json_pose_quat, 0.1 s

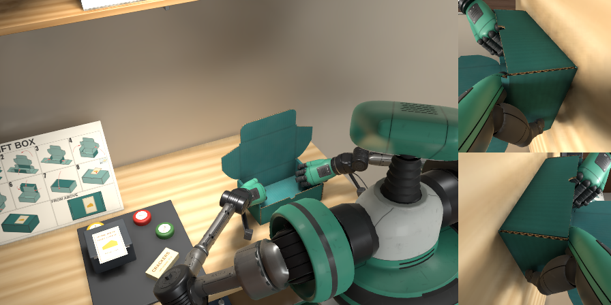R 521 -119 884, 71 0 -70, 0 100 0, 4, tips 14 38 124, 20 57 123, 5 58 124, -12 58 121, -28 59 110. L 518 103 894, 73 1 -68, -1 100 0, 14, tips 14 -34 122, 22 -65 125, 4 -62 124, -12 -59 121, -27 -61 109. Base. Camera -448 554 1912, 73 -30 -61, -41 -91 -4
{"right": {"position": [0.521, -0.119, 0.884], "rotation": [0.385, 0.001, 0.923, -0.001], "gripper": 0.004, "thumb": [0.014, 0.038, 0.124], "index": [0.020, 0.057, 0.123], "middle": [0.005, 0.058, 0.124], "ring": [-0.012, 0.058, 0.121], "little": [-0.028, 0.059, 0.110]}, "left": {"position": [0.518, 0.103, 0.894], "rotation": [0.399, -0.005, 0.917, 0.001], "gripper": 0.014, "thumb": [0.014, -0.034, 0.122], "index": [0.022, -0.065, 0.125], "middle": [0.004, -0.062, 0.124], "ring": [-0.012, -0.059, 0.121], "little": [-0.027, -0.061, 0.109]}, "base": [0.000, 0.000, 0.000]}

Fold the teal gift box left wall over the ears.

{"right": {"position": [0.521, -0.121, 0.873], "rotation": [0.397, -0.003, 0.918, 0.001], "gripper": 0.000, "thumb": [0.018, 0.061, 0.114], "index": [0.021, 0.051, 0.121], "middle": [0.004, 0.053, 0.123], "ring": [-0.012, 0.057, 0.121], "little": [-0.028, 0.059, 0.109]}, "left": {"position": [0.521, 0.103, 0.884], "rotation": [0.397, -0.005, 0.918, 0.002], "gripper": 0.000, "thumb": [0.019, -0.058, 0.113], "index": [0.020, -0.047, 0.119], "middle": [0.004, -0.054, 0.121]}, "base": [0.000, 0.000, -0.001]}
